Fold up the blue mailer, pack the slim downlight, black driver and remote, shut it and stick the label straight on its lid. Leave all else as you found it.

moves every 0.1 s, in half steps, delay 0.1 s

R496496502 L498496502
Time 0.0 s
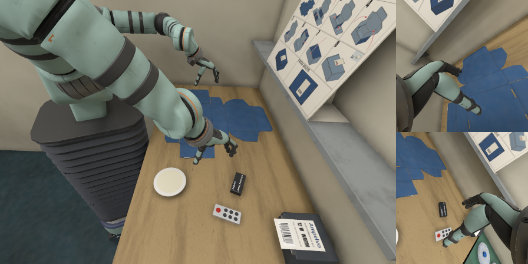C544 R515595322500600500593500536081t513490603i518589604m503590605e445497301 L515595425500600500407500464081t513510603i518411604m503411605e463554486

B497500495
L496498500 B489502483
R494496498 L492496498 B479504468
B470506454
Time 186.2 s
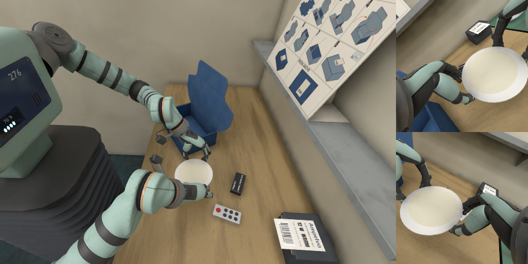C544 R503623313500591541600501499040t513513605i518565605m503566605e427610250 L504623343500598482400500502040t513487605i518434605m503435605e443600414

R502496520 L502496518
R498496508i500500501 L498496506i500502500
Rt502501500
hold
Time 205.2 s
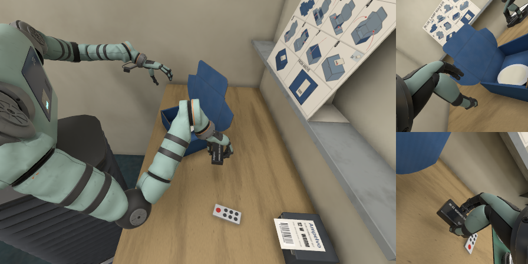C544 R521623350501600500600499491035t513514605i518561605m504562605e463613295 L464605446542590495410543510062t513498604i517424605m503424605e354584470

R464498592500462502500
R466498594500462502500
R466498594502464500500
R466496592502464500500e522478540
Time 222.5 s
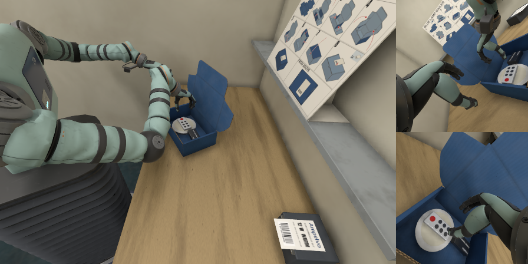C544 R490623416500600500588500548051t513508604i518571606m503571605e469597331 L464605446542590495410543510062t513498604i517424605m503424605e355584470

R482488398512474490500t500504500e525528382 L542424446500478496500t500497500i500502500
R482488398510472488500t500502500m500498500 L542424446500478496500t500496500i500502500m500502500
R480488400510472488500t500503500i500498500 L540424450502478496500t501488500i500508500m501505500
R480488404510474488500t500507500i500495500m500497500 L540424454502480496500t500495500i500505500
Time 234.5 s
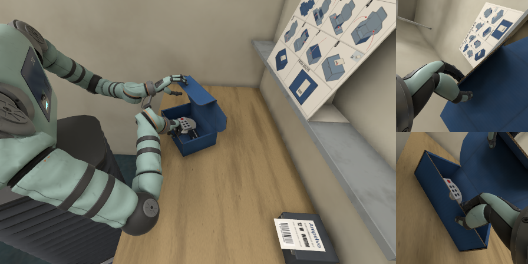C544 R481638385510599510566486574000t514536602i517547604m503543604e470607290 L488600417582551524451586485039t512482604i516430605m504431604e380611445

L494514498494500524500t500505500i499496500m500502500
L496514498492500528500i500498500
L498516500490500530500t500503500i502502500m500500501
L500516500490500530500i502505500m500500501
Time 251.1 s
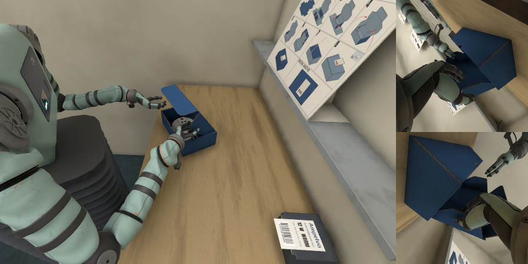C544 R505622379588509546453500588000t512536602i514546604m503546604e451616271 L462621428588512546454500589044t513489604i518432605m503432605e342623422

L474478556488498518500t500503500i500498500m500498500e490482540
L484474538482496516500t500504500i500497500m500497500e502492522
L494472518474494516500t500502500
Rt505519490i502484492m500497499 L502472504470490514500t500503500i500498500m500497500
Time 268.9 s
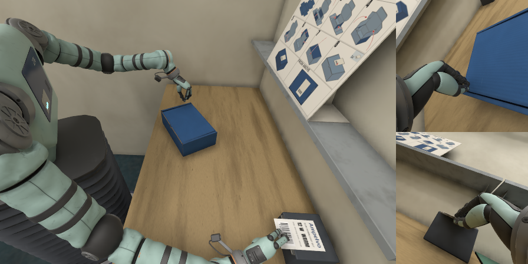C544 R560634287578540549547412497002t513532605i518544606m504549605e448620282 L489623434500600500403500524000t512465604i519458606m503458604e397591457

Rt500506498i499494498m500497500
Rt501511495i499491496m500495498
Rt501514494i499490496
hold
R496490500
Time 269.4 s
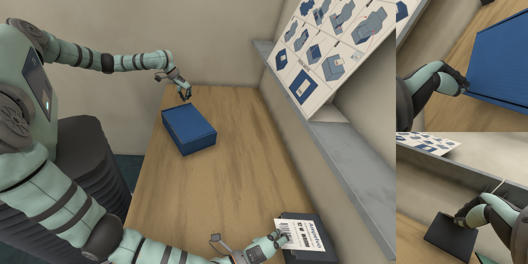C544 R560634287578540549547412497000t513533604i518542605m503548605e448620282 L489623434500600500403500524000t512465604i519458606m503458604e397591457

R494480500
R492470500
R490464500i499490496
R488458500t502508497i499493497m500499500
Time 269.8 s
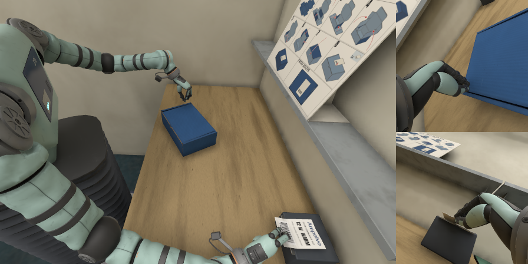C544 R559630287578540549547412497000t512535604i518542605m503546604e446621281 L490623434500600500403500524000t512465604i519458606m503458604e397591457

R490450500t502507498
R490448500e484498470
R490446500t503508497
R496442500t503510496i499492497m500498499
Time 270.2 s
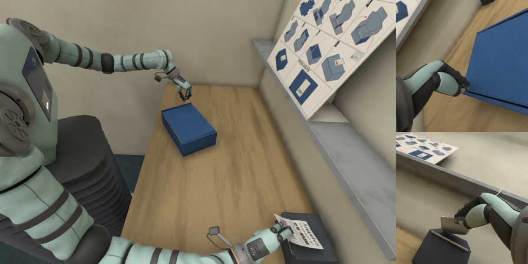C544 R557620287578540548547412497000t512535604i518542605m503547605e442621276 L489623434500600500403500524000t512465604i519458606m503458604e397591457

R502436500t503511496i499491497m500497499
R504440510500498498500t503510496
R500446522500496498500m500498499
R482462542500494500500t503512496
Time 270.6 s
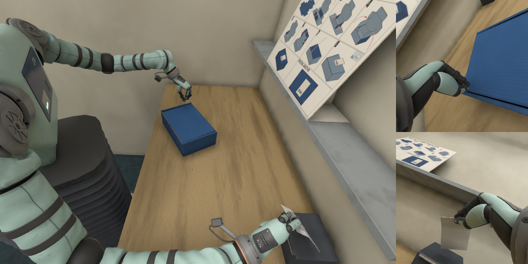C544 R558607289577540549547412498000t512534604i517541605m503546605e442619268 L489623434500600500403500524000t512465604i519458606m503458604e397591457

R462482564500492500500t504512495
R452492576502490500500
R450494580502488500500e476502490
R448496580500488500500
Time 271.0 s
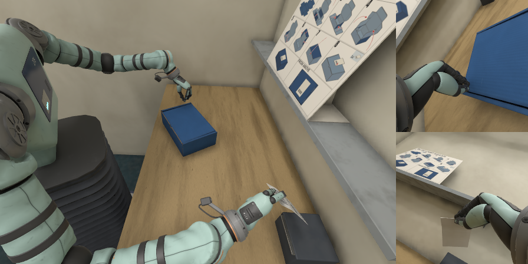C544 R550604303574540554548412500000t512534604i517540605m503546604e438619265 L489623434500600500403500524000t512465604i519458606m503458604e397591457

R450496580500488500500
R450496580502488500500
R450494580502488502500
R450494578500488502500
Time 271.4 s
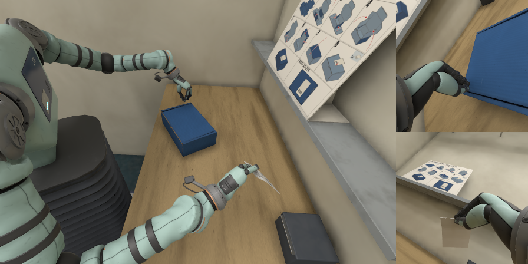C544 R539604322569540560548412503000t512534604i517540605m503546604e434618261 L489623434500600500403500524000t512465604i519458606m503458604e397590457

R450496578500488500500e516488488
R450496578502486500500e516498504
R450494580502486502500e522496504
R450494580500488502500
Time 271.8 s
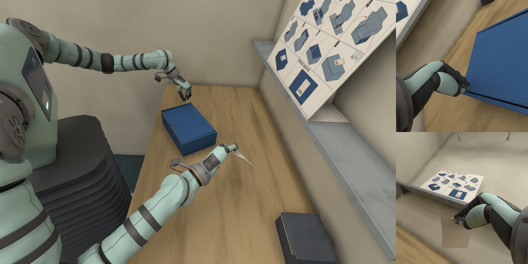C544 R528604339563540566548413507000t512534604i517540605m503546604e437614257 L489623434500600500403500524000t512465604i519458606m503458604e397591457

R450494580500488500500
R450496578502488500500
R450496578502488502500e516510534
R450496578500488502500e518510538
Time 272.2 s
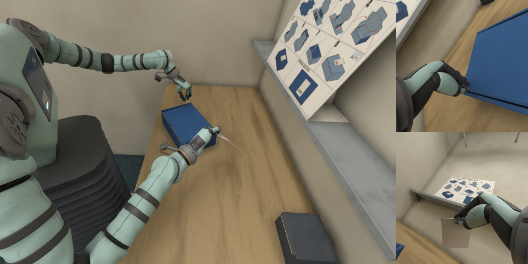C544 R517604358557540572548413510000t512534604i517540605m503546604e442615261 L490623434500600500403500524000t512465604i519458606m503458604e397591457

R450496578500488500500
R450496578500488500500
R450496578500488500500
R450496578502488502500e510514554
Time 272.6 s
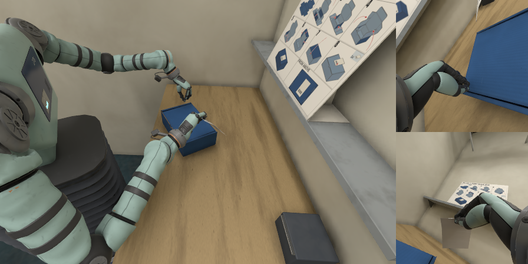C544 R506604376551540576548413514000t512534604i517540605m503546604e446618270 L489623434500600500403500524000t512465604i519458606m503458604e397590457

R450496578502488502500t505512496m500498499e506514558
R452498574500490500500e504512556
R456502568500490500500e500510554
R468514546500492502500e490510538
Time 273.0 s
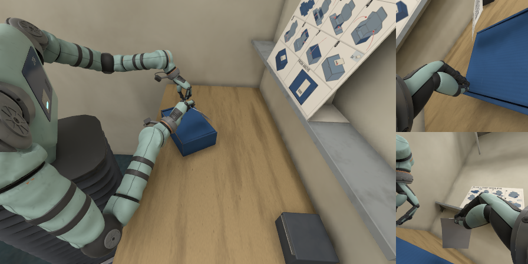C544 R495604393544540580547413517000t512534604i517539605m503546604e447621283 L489623434500600500403500524000t512465604i519458606m503458604e397590457

R484526520t506511496i500495498m501497499
R494524504500498500500t503511496
R498512500t502510496
Rt503507498i499496498m500497499
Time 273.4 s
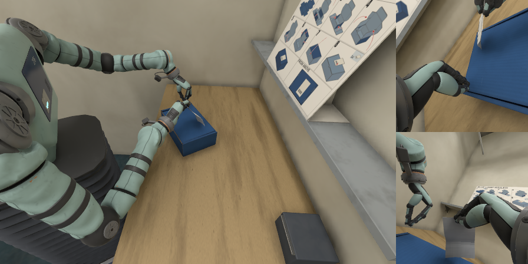C544 R492609398542540582547414518000t511537603i518538604m504547605e443623288 L489623434500600500403500524000t512465604i519458606m503458604e397590457

hold
R498498498
Rt504508498
Rm500497499
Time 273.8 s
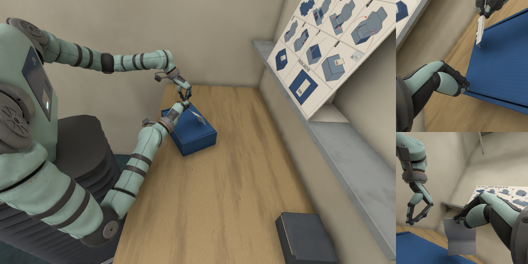C544 R492609398542540582547414519000t509536604i518537603m504546605e442623289 L489623434500600500403500524000t512465604i519458606m503458604e397590457

R500490498m500496499
R500482498t504505498i500498499m500498499
R500480500504500502500t504504499i500499500
R500486500508498506500t504505498i500498499m500498499
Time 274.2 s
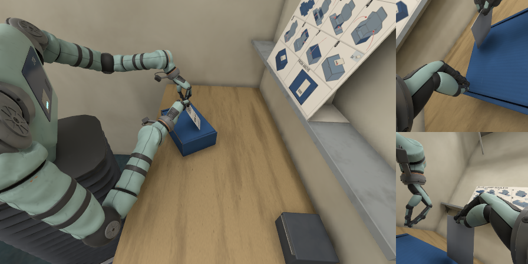C544 R492607398542540582547414518000t509537604i518536603m503545605e444623288 L489623434500600500403500524000t512465604i519458606m503458604e397590457

R500490500512498508500t504505499
R502492500514498510500i499498499m500498500
R500492500514496510500
R502492500514498510500e478508514
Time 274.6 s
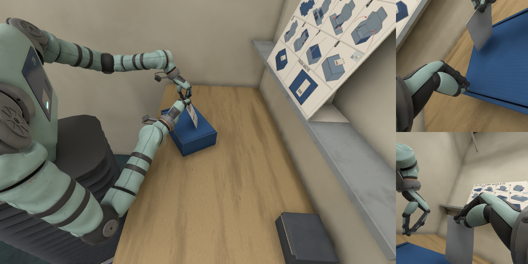C544 R493605399537535586553416511000t509536604i518536603m503545605e442624290 L489623434500600500403500524000t512465604i519458606m503458604e397590457

R502494500514498510500t504506498e480508516
R502494500512498510500m500498499
R502494500512498512500
R502494500514498510500e494502508
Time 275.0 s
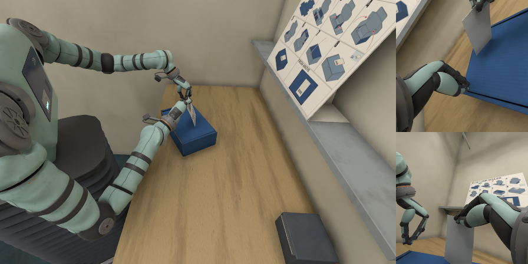C544 R493604399533529590559420504000t509537604i517536603m503545605e438625292 L489623434500600500403500524000t512465604i519458606m503458604e397591457

R500494500514498510500
R500494500512498510500e504498504
R502494498508498506500
R500496498504498502500e516496496
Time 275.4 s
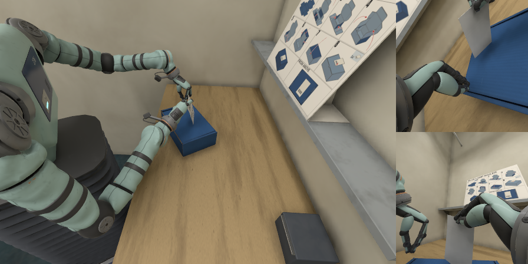C544 R494604400529523593565424498000t509537604i517536603m503545605e437625293 L489623434500600500403500524000t512465604i519458606m503458604e397590457

Re514496496
R498496500502500500500
hold
R498496498
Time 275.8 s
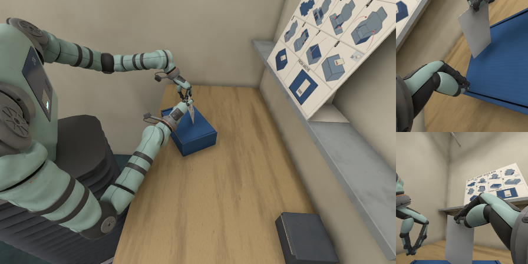C544 R494604400529521593566425497000t509537604i517536603m503545605e439625293 L489623434500600500403500524000t512465604i519458606m503458604e397590457

hold
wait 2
R500496496
hold
hold
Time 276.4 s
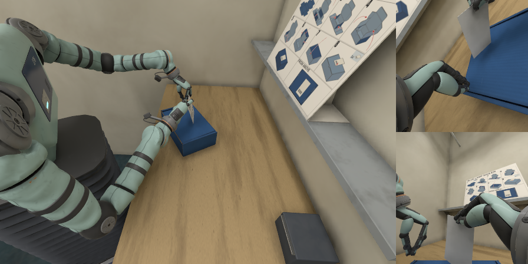C544 R494603400529521593566425497000t509537604i517536603m503545605e439625293 L489623434500600500403500524000t512465604i519458606m503458604e397590457

R500490498498498500500
R502482500496494498500
R506484502494486496500
R510492502492480496500
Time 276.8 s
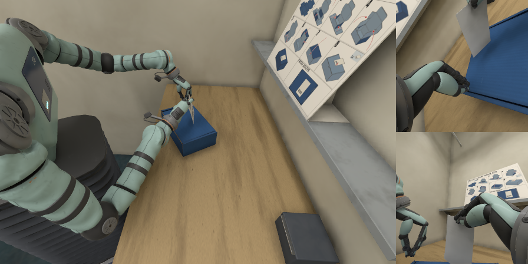C544 R494602400527522594565424499000t509537604i517536603m503545605e442624292 L489623434500600500403500524000t512465604i519458606m503458604e397590457

R514496504490476496500
R514498504488476494500
R512498504488476494500
R512496504488474494500
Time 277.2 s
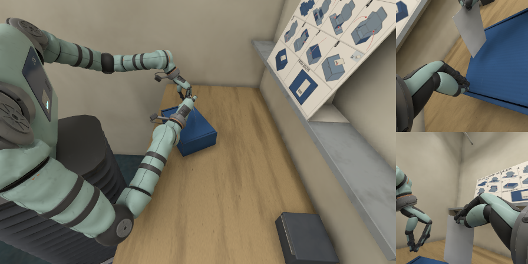C544 R497602401512529595561423516000t509537604i517536603m503545605e454618287 L490623434500600500403500524000t512465604i519458606m503458604e397590457

R512496504488474494500
R512498504488476496500
R512498504488478496500
R510496504490480494500
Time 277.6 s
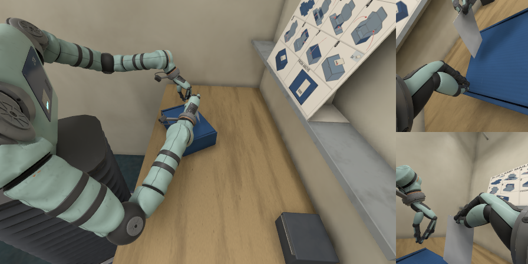C544 R499602402495537593553423534000t509537604i517536603m503545605e462613287 L489623434500600500403500524000t512465604i519458606m503458604e397590457

R506496502494486496500
R502496500
R500496500498498500500
hold
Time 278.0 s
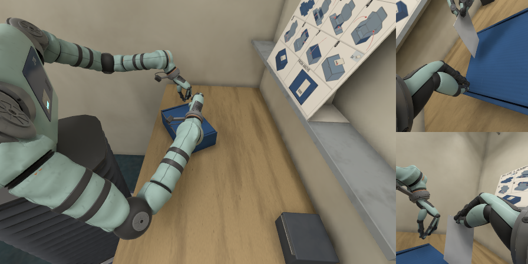C544 R501602403486542590547423543000t509537604i517536603m503545605e465611289 L490623434500600500403500524000t512465604i519458606m503458604e397590457

hold
R504504502500498500500
R508512504500496500500
R502512500
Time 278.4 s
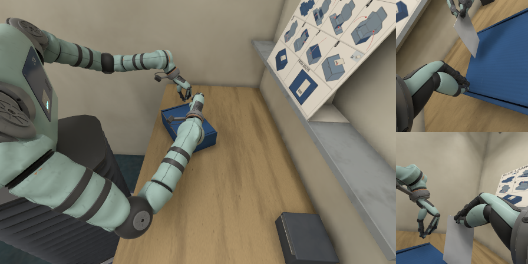C544 R502603403485543589547424545000t509537604i517536603m503545605e465611290 L489623434500600500403500524000t512465604i519458606m503458604e397590457

R496510496t504508498i500497499m501497499
R488510494t504505499i500498499m500498499
R482508490e490508494
R480506490e490506490
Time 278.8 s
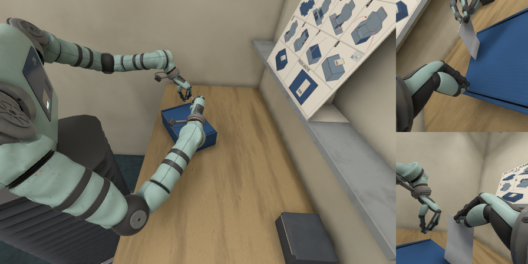C544 R501606403484543589546424545000t509537604i518537604m503545605e462613291 L489623434500600500403500524000t512465604i519458606m503458604e397590457

R478508490e486508492
R478510488502498500500m501497499e482510492
R480510488e482510492
R486506494e490506498
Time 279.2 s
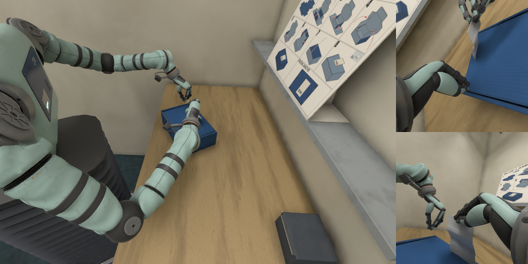C544 R497609400484542589546423545000t509537604i518537604m503545605e459615288 L489623434500600500403500524000t512465604i519458606m503458604e397590457

R494500498e498502502
Re500502502
hold
hold
